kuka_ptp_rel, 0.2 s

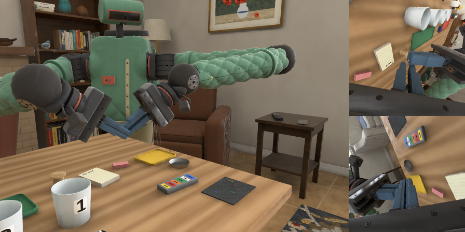R joints 78 15 -71 72 -55 81 -159, 828 171 133, -46 68 -57, 31 -48 -82, 1. L joints 98 60 -102 114 99 -29 -97, 800 174 133, 44 -69 -57, 33 -47 82, 6. Torso joints 507. Camera 1423 307 297, -98 -2 -20, -2 100 0

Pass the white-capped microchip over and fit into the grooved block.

R: GRIP(2.6)
L: GRIP(19.4)
